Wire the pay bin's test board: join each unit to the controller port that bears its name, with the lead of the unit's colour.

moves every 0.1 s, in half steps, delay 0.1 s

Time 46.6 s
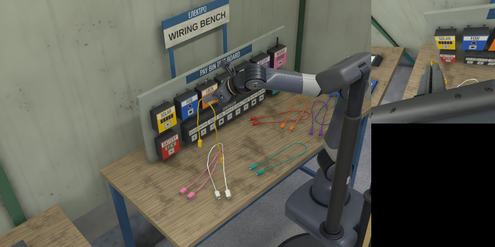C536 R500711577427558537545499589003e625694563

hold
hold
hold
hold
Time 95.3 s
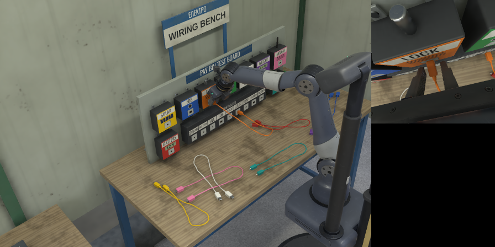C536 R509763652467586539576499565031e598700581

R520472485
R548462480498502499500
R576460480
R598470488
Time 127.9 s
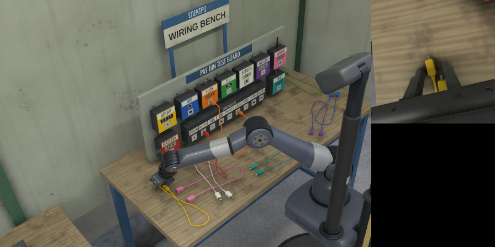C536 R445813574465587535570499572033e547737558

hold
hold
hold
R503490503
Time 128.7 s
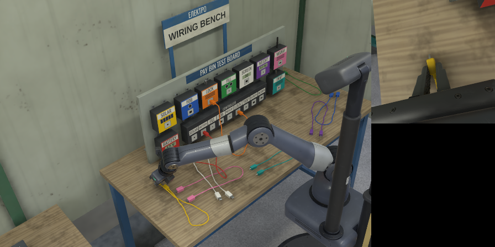C536 R447805573465587535570499572014e551731558

R576428503500504500500
R586448524500504500500
R585470552500504500500
R578486572500506500500
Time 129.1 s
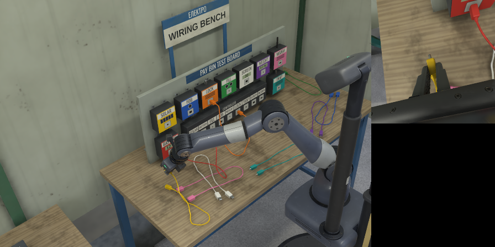C536 R460793574465587536571500570014e563718559

R575494582500506500500
R571500587501506498500
R568502590
R566504590500504500500
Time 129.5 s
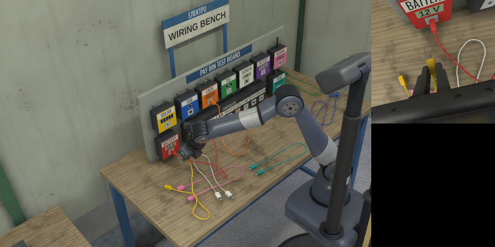C536 R479791594467587538574499567014e578707567

R564504589500506500500
R558508590500506500500
R550512588500506500500
R533518582
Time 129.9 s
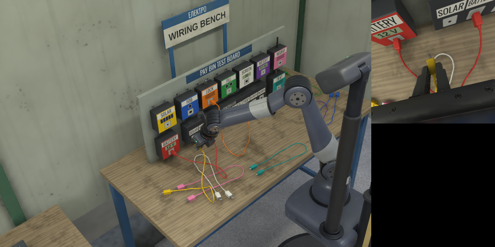C536 R491792610468587538576500565014e584704572

R508526572
R490530556501502498500
R484526538
R486514520
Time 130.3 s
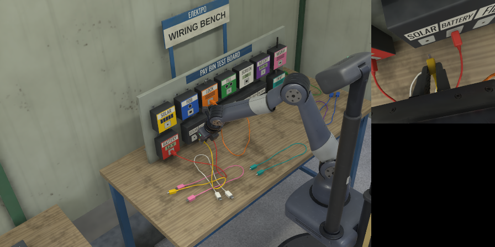C536 R494798626469587539578499563014e582706578

hold
hold
R503498500
hold
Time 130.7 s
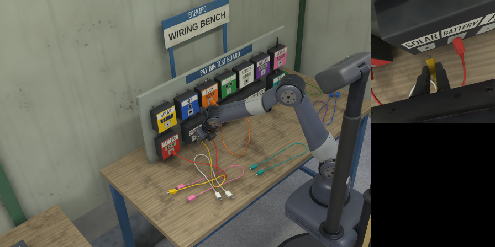C536 R492800629469587539578499563014e579707580

R499500504
R495500509499498502500
R491500514499496502500
R490500512
R490500512
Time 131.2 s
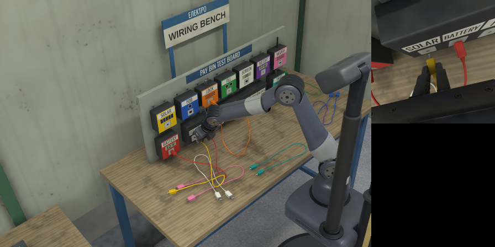C536 R491801630468587538577500564014e579708581

R489498517502500501500
R486498520503500503500
R482498524505500504500
R480498525
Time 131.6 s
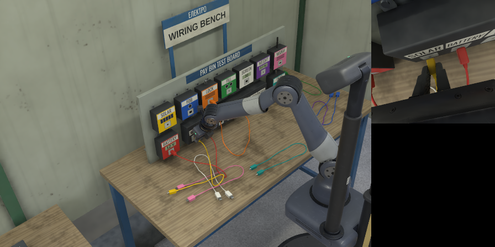C536 R489801632469587538577499564014e577710582

R483498520
R489498514
R498498506502500504500
R502498501500500503500
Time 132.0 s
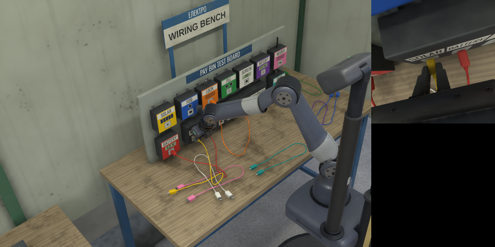C536 R488801633469587538576499565014e576710582

R502498501
hold
hold
R502498501502500501517
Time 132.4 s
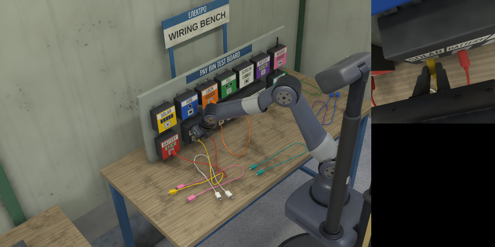C536 R488801633468587538576500565014e577710582

hold
hold
hold
R505492497
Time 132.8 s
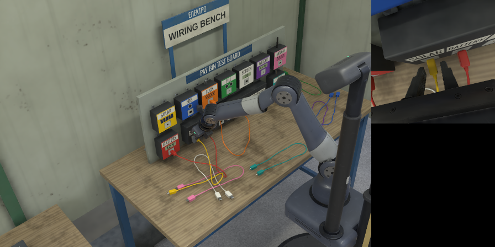C536 R488801633468587538576499564031e577710582

R510478490
R523466472500494500500
R535464446500484500500
R537474427500474500500
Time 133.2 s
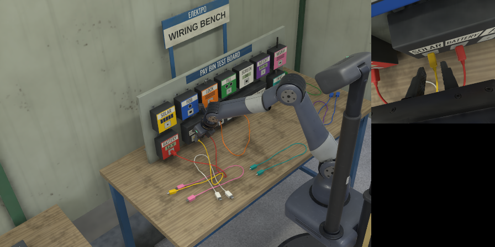C536 R491796629467587538574499567031e580707580

R531490422500466500500
R521500421500462500500
R510504422500462500500
R498506423498462499500
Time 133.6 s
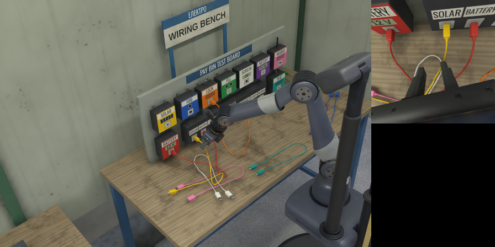C536 R496794609457586527551499586031e592701573

R487508425498462499500
R477508424500462500500
R470510426500462500500
R459510427500462500500
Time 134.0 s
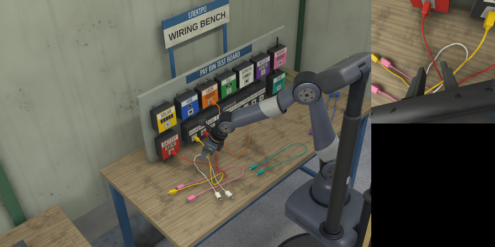C536 R491796592452587513525499597031e590701570

R450510428499462502500
R443512427497462500500
R435512428500462500500
R425512431500462500500
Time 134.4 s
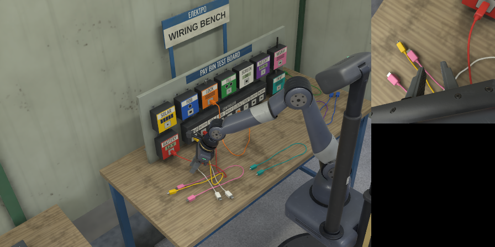C536 R480799579450587500500499600031e583704569

R423512434499462502500
R432510447499470502500
R452506463499480502500
R472502480499488502500
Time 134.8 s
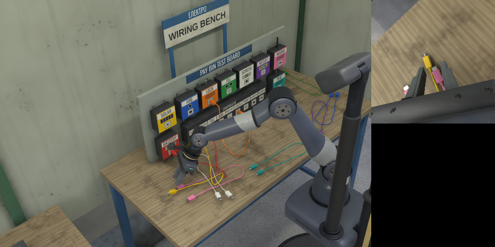C536 R463802565452587487474499596031e567714567

R491500492
hold
R503498503500500500500
hold
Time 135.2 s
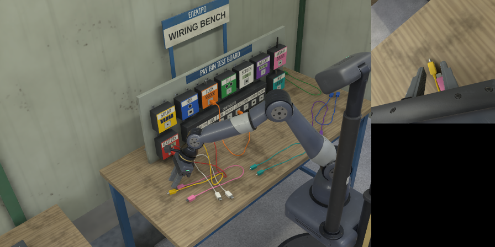C536 R461802564452587486471500596031e566715567

hold
hold
R503510497500496500506
R502524494500494500500
R501538493500492500500
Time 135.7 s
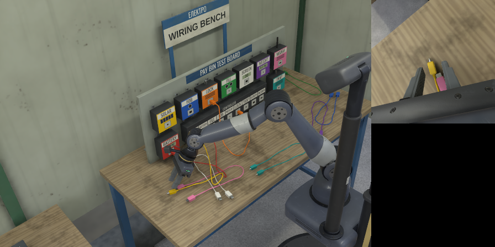C536 R461804564453587485470500595037e566715567

R501542493500492500500
R501536496500494500500
R501522498
hold
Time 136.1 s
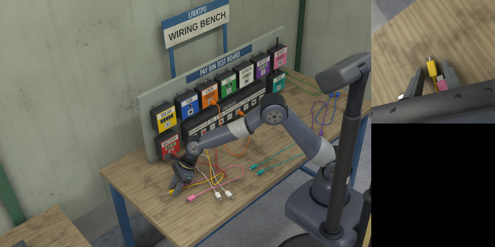C536 R461812563453587483465500594037e562718568

hold
hold
R502500501500500500463
hold
hold
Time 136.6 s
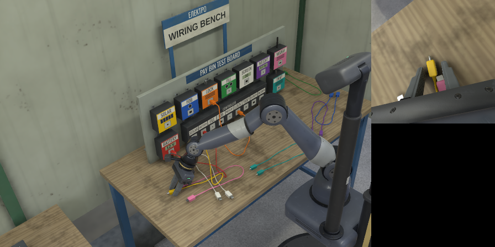C536 R461813562453587483465500594025e562719568

hold
hold
hold
R503492500
R503478500
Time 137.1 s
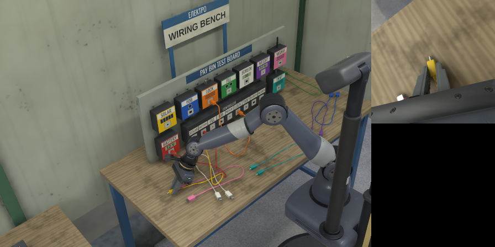C536 R461813563453587483465500594014e562719568

R503454505502506501500
R504432514502514501500
R507426524500522500500
R507440532500530500500
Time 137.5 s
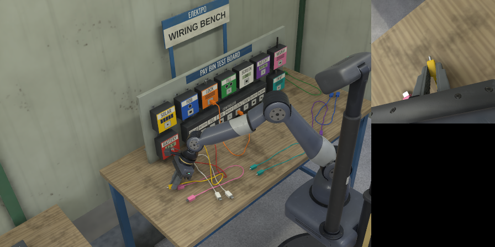C536 R461802565452587487472499596014e567714567

R509452536499534502500
R511456537499536502500
R511456537500536500500
R511458537501536498500
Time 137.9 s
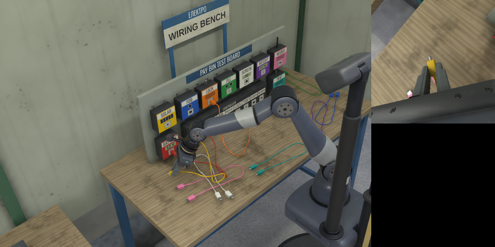C536 R463791573450586499497500600014e573710567

R511458537500536500500
R511458537500534500500
R511456537500534500500
R512458536500536500500
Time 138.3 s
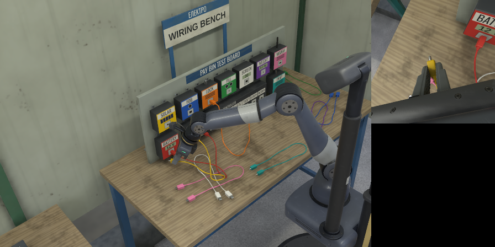C536 R465782581452587512524499597014e576708567

R512460536500536500500
R512458536500536500500
R514458537500536500500
R515458536500534500500
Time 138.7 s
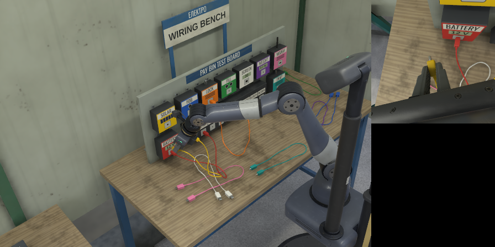C536 R467774588456587524547500588014e576707567

R512458536500534500500
R511458537500534500500
R503466544500532500500
R488476555500526500500
